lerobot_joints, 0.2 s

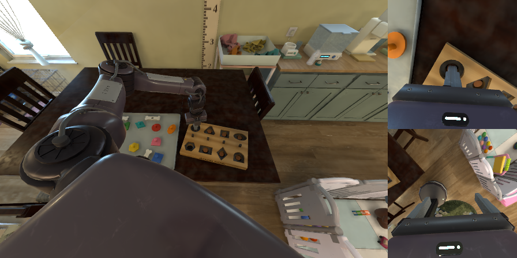R joints -15 131 8 107 -66 34 123, 431 -409 300, 0 0 -100, 0 -100 0, 110. L joints 79 50 -103 86 -68 -6 -6, 492 290 36, 0 0 -100, 74 -67 0, 0. Torso joints 885. Base. Head 35 55. Camera 115 41 670, 47 33 -82, 57 -82 0
{"right_j1.pos": -15.1, "right_j2.pos": 131.0, "right_j3.pos": 8.2, "right_j4.pos": 107.4, "right_j5.pos": -66.1, "right_j6.pos": 34.0, "right_j7.pos": 123.5, "right_grip.pos": 100, "left_j1.pos": 79.2, "left_j2.pos": 50.3, "left_j3.pos": -102.9, "left_j4.pos": 86.5, "left_j5.pos": -68.5, "left_j6.pos": -5.6, "left_j7.pos": -6.1, "left_grip.pos": 0, "t1.pos": 884.9, "forward.pos": 0.0, "left.pos": 0.0, "turn_left.pos": 0.0, "pan.pos": 34.7, "tilt.pos": 55.0}

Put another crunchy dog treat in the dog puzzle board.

{"right_j1.pos": -14.7, "right_j2.pos": 130.9, "right_j3.pos": 8.1, "right_j4.pos": 107.6, "right_j5.pos": -66.2, "right_j6.pos": 33.9, "right_j7.pos": 123.4, "right_grip.pos": 100, "left_j1.pos": 80.2, "left_j2.pos": 51.2, "left_j3.pos": -102.2, "left_j4.pos": 88.3, "left_j5.pos": -69.9, "left_j6.pos": -5.6, "left_j7.pos": -5.1, "left_grip.pos": 0, "t1.pos": 885.0, "forward.pos": 0.1, "left.pos": -0.1, "turn_left.pos": 0.0, "pan.pos": 34.6, "tilt.pos": 55.0}
